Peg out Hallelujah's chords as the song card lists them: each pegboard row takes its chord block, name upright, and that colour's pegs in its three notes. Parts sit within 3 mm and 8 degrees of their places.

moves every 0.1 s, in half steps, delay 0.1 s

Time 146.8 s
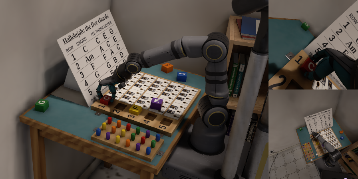C532 R485725587499600499410500544036t512513605i520562606m505562606e579646558

R496462495t500499500i500501500m500501500
R484452470502500501500t500496500i500504500m500504500
R471452439502498504500t500492500i500510500m500509500
R457466407504494505500t500488500i500514500m500514500
R446480391503492507500t500485500i500517500m500517500
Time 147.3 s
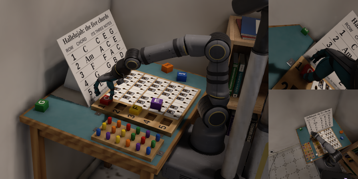C532 R482717581498600500410498543049t512508605i520569606m505569606e581646557

R434492387503492509500t501483498i500517498m500518499
R422498394503490509500
R404500417505490511500e426518466
R388500448505488511500m500503500e410528465
R376500483504488512500t500499500
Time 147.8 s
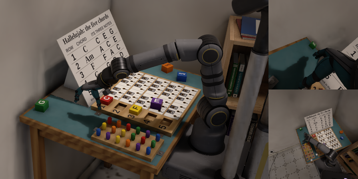C532 R464716560492600503407491537081t513489603i520589604m505589605e568649552

R372500514504488512500
R372500539504490512500
R375500553504490512500
R381502557502492511500
R391506557502492508500
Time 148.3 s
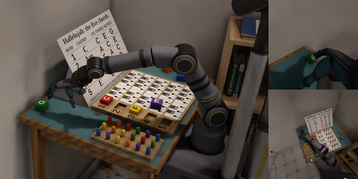C532 R441716564486599505406485530081t513489603i520589604m505590605e552657552

R415512546
R442518535501496506500
R468514522
hold
R495502507
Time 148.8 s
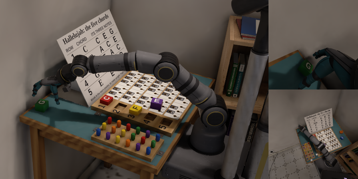C532 R427718572482598505405482527081t513489603i520589604m505590605e539668557

hold
hold
hold
hold
R502510504
R504520508
